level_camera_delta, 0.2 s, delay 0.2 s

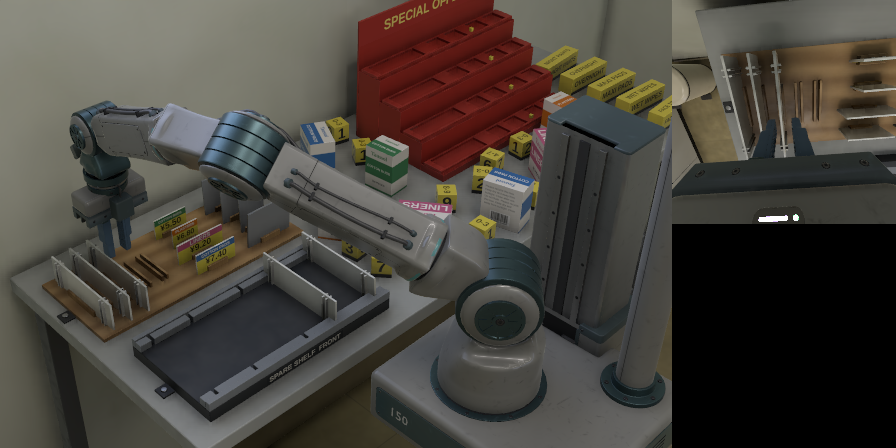R -357 1026 1366, 0 100 1, 72 -1 69, 20. Base. Camera 1115, 0 58 81, 100 0 0

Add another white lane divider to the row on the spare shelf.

R492513502501500501500 B500500500
